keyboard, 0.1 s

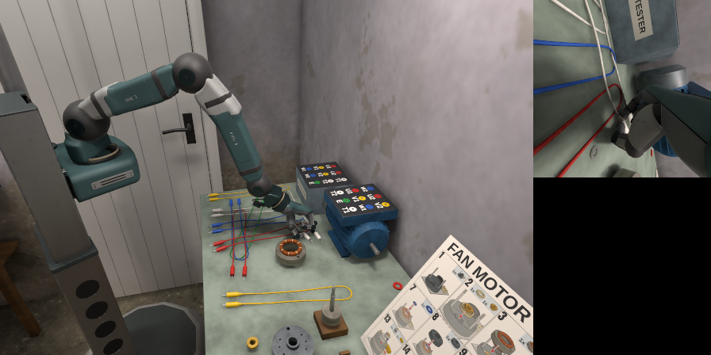R 105 657 777, 24 87 -43, 88 0 48, 0, tips 18 36 106, 18 58 107, 7 44 65. Base. Camera 657, -2 49 87, 100 3 0

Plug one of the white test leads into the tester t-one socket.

> x1
